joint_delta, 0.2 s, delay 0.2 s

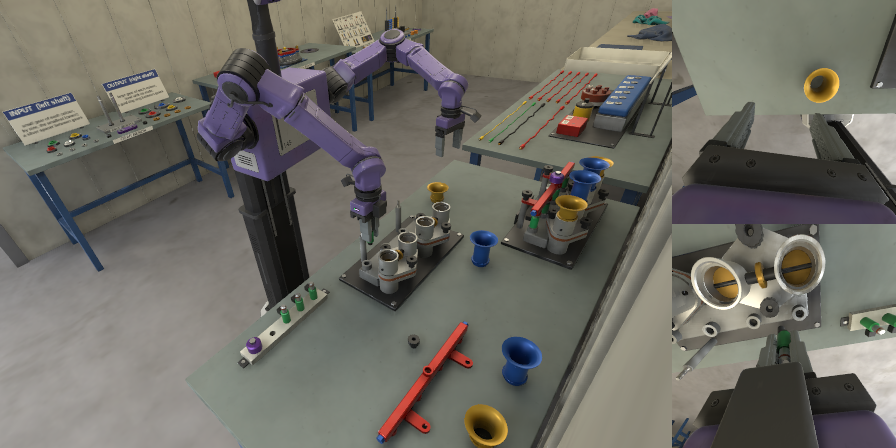R joints 137 10 25 106 -24 -50 60, 477 -138 141, 0 -1 -100, -8 -100 1, 20. L joints 140 67 30 107 78 88 -13, 468 380 169, 0 0 -100, -27 -96 0, 78. Torso joints 812. Base. Camera 953 -807 781, -54 60 -59, 79 61 -10

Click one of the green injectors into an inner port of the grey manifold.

R420418534419505521535480 L502501500502499502500500
